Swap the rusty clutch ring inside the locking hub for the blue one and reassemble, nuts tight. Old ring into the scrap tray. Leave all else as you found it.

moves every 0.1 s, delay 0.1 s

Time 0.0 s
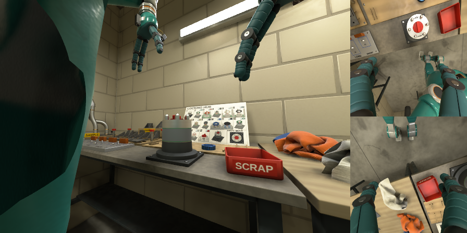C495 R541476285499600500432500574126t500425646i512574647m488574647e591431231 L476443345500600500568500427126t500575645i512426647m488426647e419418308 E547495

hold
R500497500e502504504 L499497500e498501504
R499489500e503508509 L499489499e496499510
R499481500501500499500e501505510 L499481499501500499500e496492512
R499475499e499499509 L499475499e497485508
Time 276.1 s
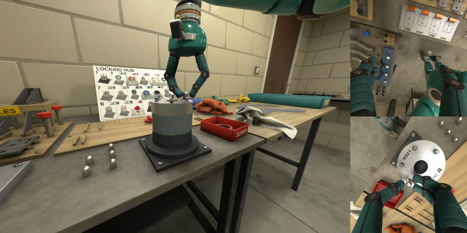C514 R507504329500600500402500521017t500482646i512516646m488517646e581450330 L383439208500600500577500564126t500575645i512426647m488426647e413415148 E460515

R500500501500442500500
R500499501500443500500
R500501500500443499500
R499500500500442500500
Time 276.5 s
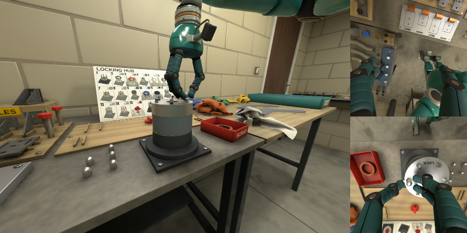C514 R507505330500600500421500439017t500482646i512516646m488517646e581451330 L383439208500600500577500564126t500575645i512426647m488426647e413415148 E460515

R499500500500442500500
R499500501500443500500
R499500500500442500500e499500501
R499500500500442500500
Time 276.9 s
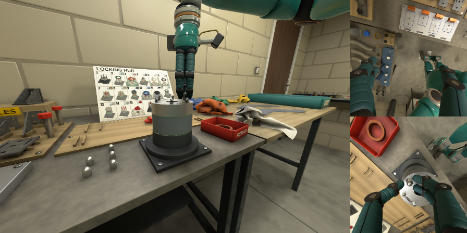C514 R506504330500600500496500400017t500482646i512516646m488517646e580453331 L383439208500600500577500564126t500575645i512426647m488426647e413415148 E460515

R499500500501443500500
R499502500500443500500
R499501499500446500500t500504500i500497500m500496500
R499501499500466500500t500505500i500496500e499499501
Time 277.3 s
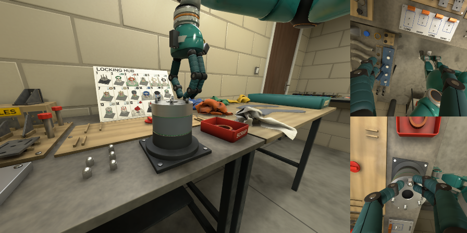C514 R506505330500600500574500432017t500482646i512516646m488517646e580454331 L383439208500600500577500564126t500575645i512426647m488426647e413415148 E460515

Rt500505500i500496500m500496500
Rt500505500i500496500m500496500
Rt500505500i500495500m500496500
R500500500500500500500t500505500i500495500m500496500
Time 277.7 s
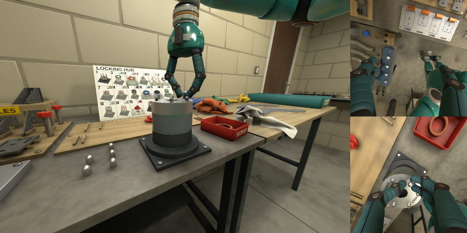C514 R506504330500600500590500457008t500487646i512513647m488512646e580453331 L383438208500600500577500564126t500575645i512426647m488426647e413415149 E460515

Rt500503500i500495500m500495500
Rt500500499i500494500m500501500
Ri500493499
Rt500505498i500497498m500497498
Rt500509497i500495497m500493498
Rt500510497i500495497m500492498
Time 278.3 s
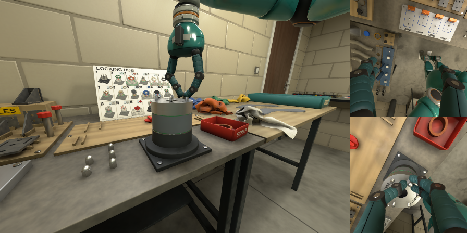C514 R506504330500600500590500457004t500489645i512509648m488511647e580453331 L383438208500600500577500564126t500575645i512426647m488426647e413415149 E460515

R500500500500504500500
R501500500500524500500i500494497
R501500501500546500500t500507497
R501500501500555500500
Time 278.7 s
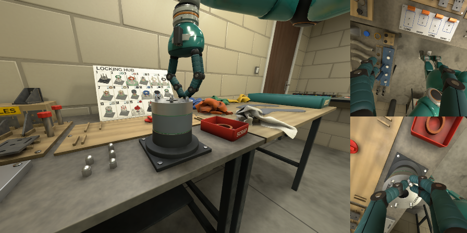C514 R506504330500600500583500444001t500491646i512509647m488510647e580453331 L383438208500600500577500564126t500575645i512426647m488426647e413415148 E460515

R501500500500557500500
R501500500500558500500e501496499
R501500500500558500500
R501500499500557500500t500510496i500494498m500493497
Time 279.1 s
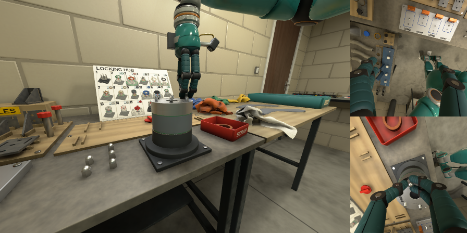C515 R506505330500600500512500401001t500491646i512509647m488509647e580453331 L383439208500600500577500564126t500575645i512426647m488426647e413415148 E460515

R501500499500558500500i500493498
R500500499500558500500t500511495i500493497m500492496
R500500499500558500500e501495498 Le500501500
R500500498500557501500
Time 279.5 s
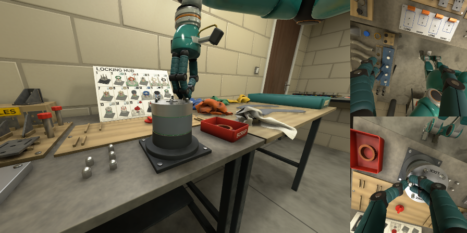C514 R507505330501600500432500427001t500491646i512509647m488509647e581453330 L383439208500600500577500564126t500575645i512426647m488426647e413415148 E460515

R499500498500557501500m500493497
R499500499500558500500
R498500499500558500500
R498500499500558500500
